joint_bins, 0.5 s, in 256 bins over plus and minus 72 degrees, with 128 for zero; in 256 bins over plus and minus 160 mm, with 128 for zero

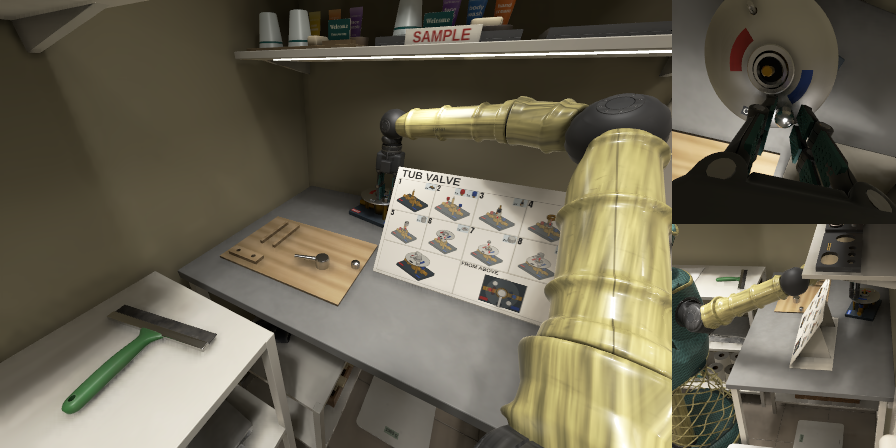R joints 146 55 25 82 120 81 66, 749 -616 123, 1 0 -100, -86 -51 0, 29. Torso joints 464. Base. Head -30 31. Camera 128 -47 496, 74 -43 -52, -51 -86 0

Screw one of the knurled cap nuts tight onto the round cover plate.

131 124 120 128 134 124 183 66 128 128 128 128 128 128
